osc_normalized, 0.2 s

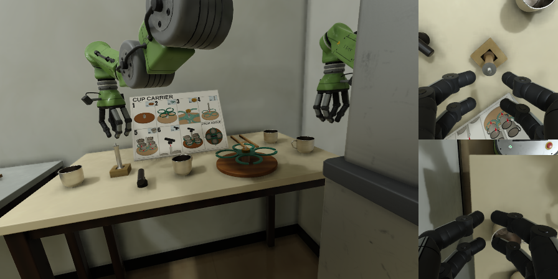R 364 -277 943, 0 0 -100, 0 100 0, 7, tips 18 -12 146, 18 11 146, -18 11 147, -18 -11 147. L 523 460 950, 0 0 -100, 69 72 0, 30, tips 18 23 146, 18 -23 146, -18 -23 147, -18 23 146. Base. Camera -211 277 1080, 95 -19 -26, -22 -97 -8

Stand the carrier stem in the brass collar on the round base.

[0.000, 0.000, 0.000, 0.000, 0.000, 0.000, 0.89, 0.000, 0.000, 0.000, 0.000, 0.000, 0.000, 0.000, 0.000, 0.000, 0.000, 0.000, 0.000, 0.002, -0.002, -0.018, 0.000, 0.000, 0.000, 0.54, 0.000, 0.000, 0.000, 0.000, 0.000, 0.000, 0.000, 0.000, 0.000, 0.000, 0.000, 0.000, 0.000, 0.000, 0.000]
